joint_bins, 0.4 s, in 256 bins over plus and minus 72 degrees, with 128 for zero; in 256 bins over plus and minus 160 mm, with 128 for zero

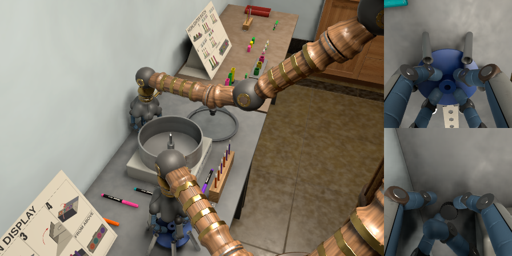R joints 8 37 17 51 -12 -81 -135, 797 -452 821, 9 -7 -99, -41 91 -10, 0, tips 0 -40 179, 26 0 179, 0 -25 120, -22 0 182. L joints 38 34 -84 97 34 -99 81, 584 51 875, 0 0 -100, -87 -48 0, 34, tips 0 26 179, 27 0 178, 0 -27 178, -27 0 178. Torso joints 517. Base. Camera 454 676 1829, 9 -75 -65, -99 -14 2

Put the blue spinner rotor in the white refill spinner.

128 128 128 128 128 128 128 0 128 128 128 128 128 128 128 128 128 128 128 128 128 128 128 128 128 128 128 37 128 126 128 126 128 128 128 128 128 132 128 128 128 128 128 128
